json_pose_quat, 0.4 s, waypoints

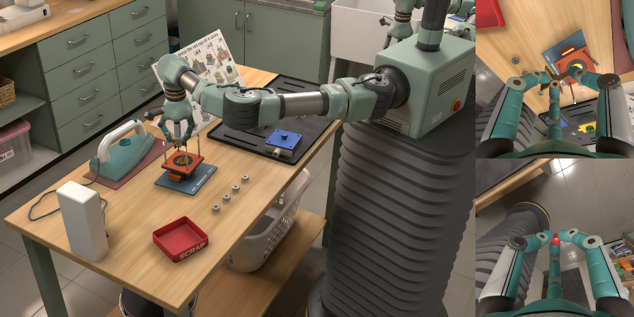R 334 -399 226, 0 0 -100, -63 -78 0, 10, tips 0 -12 146, 12 7 146, -11 6 146. L 487 538 195, 0 0 -100, 94 35 1, 24, tips 0 32 147, 12 -7 145, -11 -7 145. Base. Camera -609 1332 1060, 60 -57 -57, -69 -72 0
{"right": {"position": [0.334, -0.399, 0.226], "rotation": [0.001, -0.943, 0.334, -0.002], "gripper": 0.010, "thumb": [0.000, -0.012, 0.146], "index": [0.012, 0.007, 0.146], "middle": [-0.011, 0.006, 0.146]}, "left": {"position": [0.487, 0.538, 0.195], "rotation": [0.001, 0.569, 0.822, 0.003], "gripper": 0.024, "thumb": [0.000, 0.032, 0.147], "index": [0.012, -0.007, 0.145], "middle": [-0.011, -0.007, 0.145]}, "base": [0.000, 0.000, 0.000]}

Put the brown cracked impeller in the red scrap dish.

{"right": {"rotation": [0.001, -0.943, 0.333, -0.002], "gripper": 0.000, "thumb": [0.001, -0.007, 0.144], "index": [0.002, 0.002, 0.140], "middle": [-0.004, 0.004, 0.143]}, "left": {"position": [0.393, 0.621, 0.163], "rotation": [0.000, 0.569, 0.823, 0.001], "gripper": 0.009, "thumb": [0.000, 0.017, 0.142], "index": [0.008, 0.002, 0.142], "middle": [-0.007, 0.002, 0.141]}}
